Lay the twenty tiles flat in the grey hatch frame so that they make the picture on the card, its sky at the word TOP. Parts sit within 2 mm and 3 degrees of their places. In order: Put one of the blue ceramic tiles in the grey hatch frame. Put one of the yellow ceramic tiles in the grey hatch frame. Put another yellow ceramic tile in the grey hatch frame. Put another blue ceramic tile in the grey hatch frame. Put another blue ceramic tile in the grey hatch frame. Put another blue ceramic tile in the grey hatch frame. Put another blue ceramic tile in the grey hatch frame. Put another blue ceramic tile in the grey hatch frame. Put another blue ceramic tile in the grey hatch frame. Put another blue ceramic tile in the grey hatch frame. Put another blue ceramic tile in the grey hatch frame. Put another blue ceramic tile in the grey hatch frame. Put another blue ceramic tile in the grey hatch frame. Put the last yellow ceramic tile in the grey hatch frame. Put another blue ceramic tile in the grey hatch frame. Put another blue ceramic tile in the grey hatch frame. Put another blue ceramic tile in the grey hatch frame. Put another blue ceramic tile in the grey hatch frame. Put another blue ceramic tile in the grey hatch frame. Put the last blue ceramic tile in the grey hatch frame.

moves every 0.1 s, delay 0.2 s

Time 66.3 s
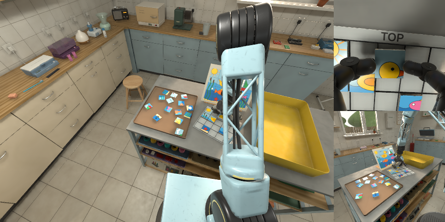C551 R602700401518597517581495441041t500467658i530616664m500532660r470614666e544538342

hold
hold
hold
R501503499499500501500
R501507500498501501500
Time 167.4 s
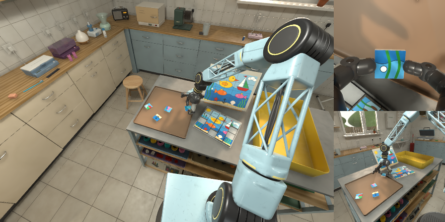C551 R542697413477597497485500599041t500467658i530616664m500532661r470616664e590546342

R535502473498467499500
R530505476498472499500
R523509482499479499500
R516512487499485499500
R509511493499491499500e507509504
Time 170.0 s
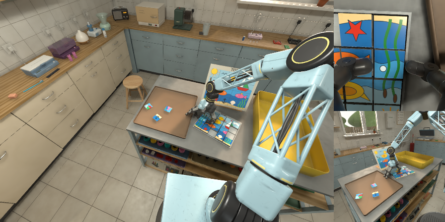C551 R565706394488597480421502561051t500462658i530616664m500536662r470617663e608553338

R483482501500511500500t500502500i500505496r500505496
R470484502500518500500i500506495m500500499r500507495
R458489503501525501500i500504496r500506495
R449495504501530502500i500505496r500503497
R444498504501533502500r500501499
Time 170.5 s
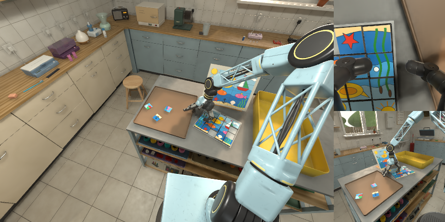C551 R557698395485597482431502573051t500461659i530619662m500536662r470621660e603547336

R443499504502533501500i500503497r500503497
R444499504502532501500i500504496r500503497
R449500503502530501500i500504496r500505496
R456500503502527501500i500505496
R458499502502524500500r500505496e461492500
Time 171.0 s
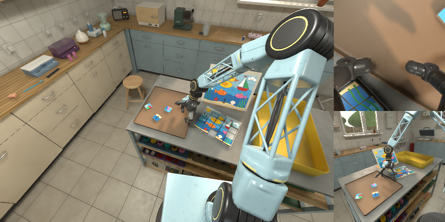C551 R528697398477597497484500599050t500462659i530620661m500536661r470620661e582539339

R460499502502523500500i500504496r500504496e464494500
R461500503502523500500i500501499r500502498e461495499
R461500503502522500500e458496498
R463500502502521499500e456496497
R466500502501520499500e455497495
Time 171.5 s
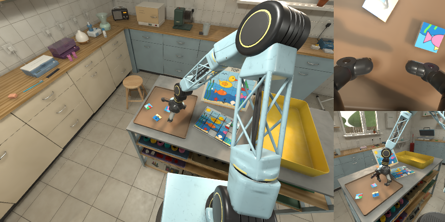C551 R505697400478597510531497595050t500462659i530624657m500536661r470625657e560535339

R467502502501519500500e454499494
R468505502502518499500e455502495
R472508502502515499500
R482511501501510499500
R492512500500505500500
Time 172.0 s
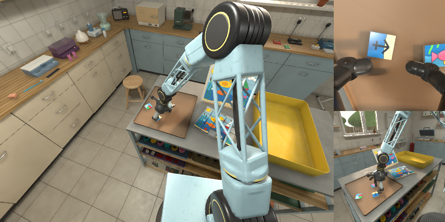C551 R486698402485597519564495577050t500462659i530624657m500536661r470625656e537535338

R498507500501502500500
hold
hold
R500500500500500500500
R500501501
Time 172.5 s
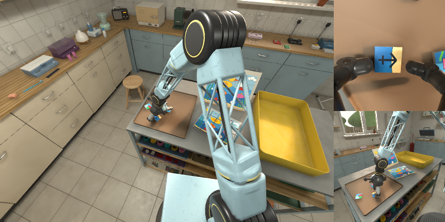C551 R481702402487597521571494570050t500462659i530624657m500536661r470625656e526537338

R499506501501500499500
R498511500
R498511500501500499500
R500507500t500502499m500497499
R501503500t500505499m500494499
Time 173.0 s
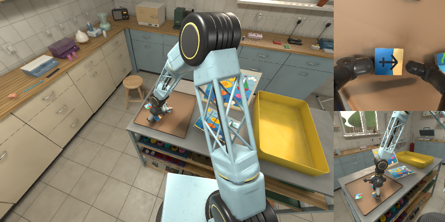C551 R481705403488597522571493570050t500462659i530624657m500536661r470625656e524539338

hold
R500501500m500495500
Rt500502500
Rt500503500m500498499r500499501
Ri500497503r500495504
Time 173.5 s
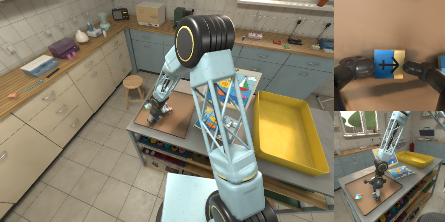C551 R481707403488597523571492570041t500466658i530624657m500531660r470625656e521540339

Ri500496504r500494505
Rr500494505
R500499500r500495504
R500494500
R502488499500499500500
R507482498500494500500
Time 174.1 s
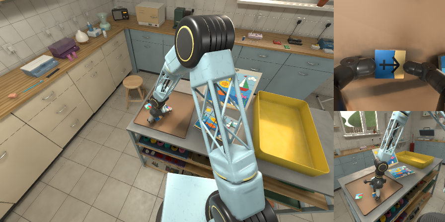C551 R481707403488597523571492570041t500467658i530619662m500532660r470619661e521540339

R514480496500488500500
R520484494499482500500
R523489493498479501500e552496506
R525493494499477501500e550499506
R526496492499476501500e549501506
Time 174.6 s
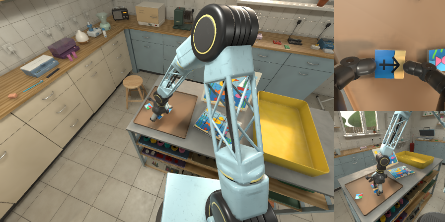C551 R486699401486597521559492580041t500467658i530619662m500532660r470617663e534535337

R527498491498475501500e548504506
R528500492498474501500e546506505
R529501491498473501500e542507504
R529501491498473500500e542508503
R530500491498472500500e545511503
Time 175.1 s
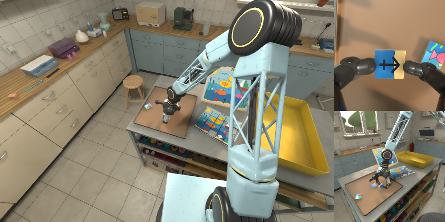C551 R499697396478597510517493598041t500467658i530619662m500532660r470617664e558535339

R533500490498469500500
R536500489498467500500
R538501489498465500500
R539501488498463500500
R539500488498462499500
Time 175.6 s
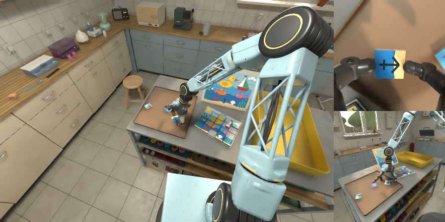C551 R516696390477597495462496592041t500467658i530619662m500532660r470617664e582540339

R539500487498462498500
R539500487499462498500
R539501486499462499500e524508495
R539501486499462498500e521506494
R539500486499462498500e516503493
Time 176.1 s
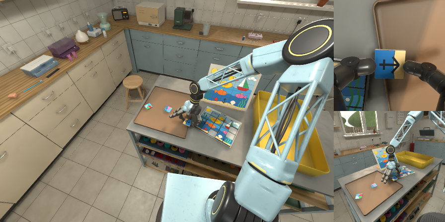C551 R538696383488597480410498544041t500467658i530619662m500532660r470617664e600546337

R538500486500462497500e513499490
R539500486500462497500
R539501485500462498500
R538501486500463498500
R535503487501466498500
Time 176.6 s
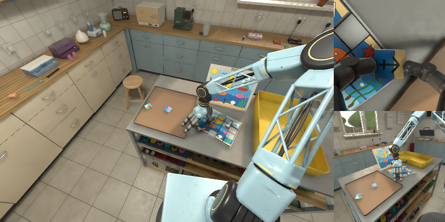C551 R559697375507597477403500474041t500467658i530619662m500532660r470617664e610547331

R530505488501471498500e511496486
R523509491501477499500
R516511494500484499500
R508510497500492499500
R502508499
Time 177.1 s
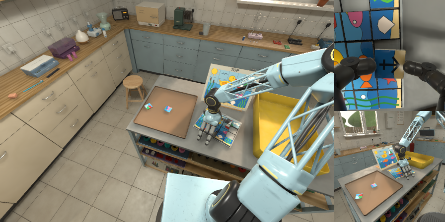C551 R577699369519597487434502425041t500467658i530619662m500532660r470617664e617545323

R500504499
hold
hold
R500501500
R500504501500501499500
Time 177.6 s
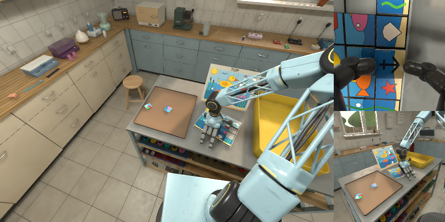C551 R579703368521597488440503420041t500467658i530619662m500532660r470617664e617546325

R500507501
R499507499
R499506498i500500499m500498499r500499501
R500503498t500501500m500499500r500499500
Rt500499500i500501500m500501500r500500499
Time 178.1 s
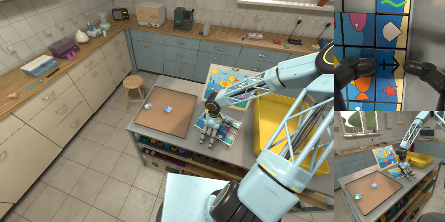C551 R579705368522597488439503421041t500467658i530619662m500532660r470617664e617548326

R500500500r500501499
R500501500t500498500m500502500
Rt500498500m500502500
Rt500496500i500499501m500503502
Rt500495500i500498502m500502501
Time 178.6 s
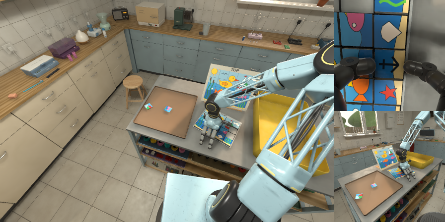C551 R579706368522597488439504421043t500467658i530618663m500533660r470617663e617548327

hold
R500499500t500496501i500501500
R500494500
R498487501t500498502i500502498r500501500
R489482505499501500500t500501501i500504497r500504497
